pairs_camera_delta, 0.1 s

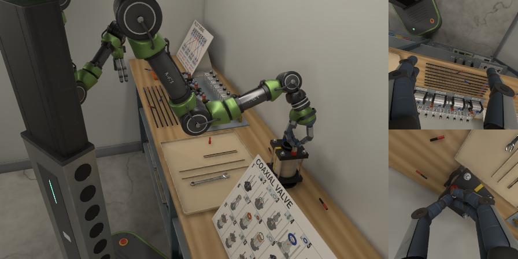R 379 48 1206, 0 83 55, -83 -31 46, 0, tips 0 -9 145, 12 8 146, -12 7 146. L -365 -275 1606, -1 83 55, -44 -50 75, 126, tips 0 75 145, 12 -74 147, -12 -74 147. Base. Camera 1780, 1 -83 -55

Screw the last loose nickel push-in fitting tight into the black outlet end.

R: position x=+1 y=+2 z=+2 rotation rx=+0.1 ry=-5.2 rz=-3.4 thumb thumb_x=+0 thumb_y=+0 thumb_z=+0 index index_x=+0 index_y=+0 index_z=+0 middle middle_x=+0 middle_y=+0 middle_z=+0 | L: position x=+0 y=+0 z=+0 | base forward=+0 left=+0 turn_left=+0.0
